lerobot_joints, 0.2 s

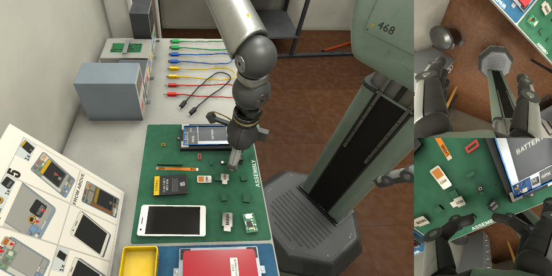R joints 99 29 -118 118 -66 -4 -37, 422 -125 43, -1 0 -100, -83 -55 1, 29, tips 0 -24 129, 23 102 129, 0 23 131, -23 102 129. L joints 140 49 -120 139 -73 27 -94, 367 223 255, 0 0 -100, 0 -100 0, 126, tips 0 76 145, 23 -74 147, 0 -74 147, -23 -74 147. Torso joints 747. Base. Camera 744 167 625, -38 -52 -76, -82 56 3
{"right_j1.pos": 98.7, "right_j2.pos": 28.7, "right_j3.pos": -117.9, "right_j4.pos": 117.9, "right_j5.pos": -65.6, "right_j6.pos": -3.8, "right_j7.pos": -37.2, "right_grip.pos": 23, "right_thumb_x.pos": 0.0, "right_thumb_y.pos": -24.1, "right_thumb_z.pos": 128.6, "right_index_x.pos": 23.0, "right_index_y.pos": 102.3, "right_index_z.pos": 129.1, "right_middle_x.pos": 0.0, "right_middle_y.pos": 22.7, "right_middle_z.pos": 131.5, "right_ring_x.pos": -23.0, "right_ring_y.pos": 102.3, "right_ring_z.pos": 129.1, "left_j1.pos": 139.7, "left_j2.pos": 49.3, "left_j3.pos": -120.2, "left_j4.pos": 139.3, "left_j5.pos": -72.8, "left_j6.pos": 27.0, "left_j7.pos": -94.3, "left_grip.pos": 100, "left_thumb_x.pos": 0.0, "left_thumb_y.pos": 75.7, "left_thumb_z.pos": 144.9, "left_index_x.pos": 23.0, "left_index_y.pos": -74.0, "left_index_z.pos": 146.6, "left_middle_x.pos": 0.0, "left_middle_y.pos": -74.0, "left_middle_z.pos": 146.6, "left_ring_x.pos": -23.0, "left_ring_y.pos": -74.0, "left_ring_z.pos": 146.6, "t1.pos": 746.8, "forward.pos": 0.0, "left.pos": 0.0, "turn_left.pos": 0.0}

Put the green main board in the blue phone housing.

{"right_j1.pos": 96.1, "right_j2.pos": 22.3, "right_j3.pos": -114.1, "right_j4.pos": 110.6, "right_j5.pos": -67.8, "right_j6.pos": -1.9, "right_j7.pos": -19.5, "right_grip.pos": 23, "right_thumb_x.pos": 0.0, "right_thumb_y.pos": -24.0, "right_thumb_z.pos": 128.8, "right_index_x.pos": 23.0, "right_index_y.pos": 102.3, "right_index_z.pos": 129.0, "right_middle_x.pos": 0.0, "right_middle_y.pos": 22.4, "right_middle_z.pos": 130.5, "right_ring_x.pos": -23.0, "right_ring_y.pos": 102.3, "right_ring_z.pos": 129.0, "left_j1.pos": 139.7, "left_j2.pos": 49.4, "left_j3.pos": -120.2, "left_j4.pos": 139.4, "left_j5.pos": -72.8, "left_j6.pos": 27.0, "left_j7.pos": -94.2, "left_grip.pos": 100, "left_thumb_x.pos": 0.0, "left_thumb_y.pos": 75.7, "left_thumb_z.pos": 144.9, "left_index_x.pos": 23.0, "left_index_y.pos": -74.0, "left_index_z.pos": 146.6, "left_middle_x.pos": 0.0, "left_middle_y.pos": -74.0, "left_middle_z.pos": 146.6, "left_ring_x.pos": -23.0, "left_ring_y.pos": -74.0, "left_ring_z.pos": 146.6, "t1.pos": 746.8, "forward.pos": 0.1, "left.pos": 0.0, "turn_left.pos": 0.0}
